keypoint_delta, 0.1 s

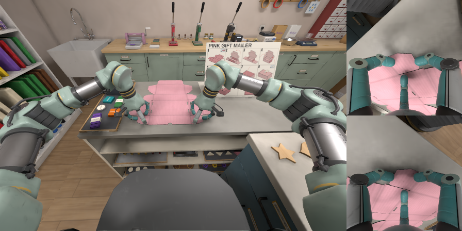R 122 427 404, -19 98 0, -98 -19 -1, 45, tips 0 -32 133, 26 15 133, -26 15 133. L -154 427 401, 19 98 0, -98 19 -1, 45, tips 0 32 133, 26 -15 132, -26 -15 132. Base. Head 0 45. Camera 1293, 0 71 70, 100 0 0

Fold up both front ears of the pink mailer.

R498502496494500499503501499t500501500i500500500m500500500 L507503496497501499506498499t500500501i500500500m500500500 B500500500
